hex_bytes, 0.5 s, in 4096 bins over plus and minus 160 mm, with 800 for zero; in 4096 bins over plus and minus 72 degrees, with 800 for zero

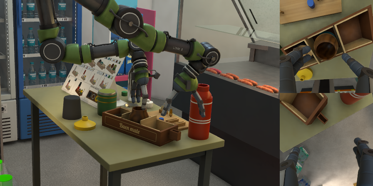R 186 505 1513, 0 100 0, 99 0 13, 126, tips 0 -75 146, 12 74 147, -12 74 147. L 24 534 1703, 0 100 1, 34 1 -94, 75, tips 0 47 145, 12 -45 146, -12 -45 147. Base. Camera 666, 1 28 96, 100 -5 0

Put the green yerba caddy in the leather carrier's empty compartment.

8008008008008008000008008008008008008008008008007BA6F675B8007FC7992D88008B180080075080080073D801800800800
